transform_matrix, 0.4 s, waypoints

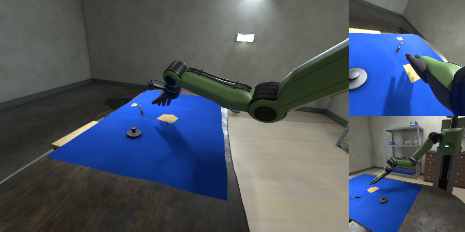R 563 -483 643, -1 4 -100, 42 -91 -5, 30, tips 56 104 75, 27 143 97, 4 153 102, -17 145 97. Camera 393 124 939, 18 -89 -42, -97 -23 7
matrix: 0.906 0.423 -0.015 0.563 0.423 -0.905 0.044 -0.483 0.005 -0.046 -0.999 0.643; gripper: 0.030; thumb: 0.056 0.104 0.075; index: 0.027 0.143 0.097; middle: 0.004 0.153 0.102; ring: -0.017 0.145 0.097

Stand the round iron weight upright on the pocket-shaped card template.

matrix: 0.851 0.526 -0.001 0.571 0.526 -0.851 -0.002 -0.474 -0.002 0.001 -1.000 0.654; middle: 0.004 0.154 0.101; ring: -0.018 0.145 0.097
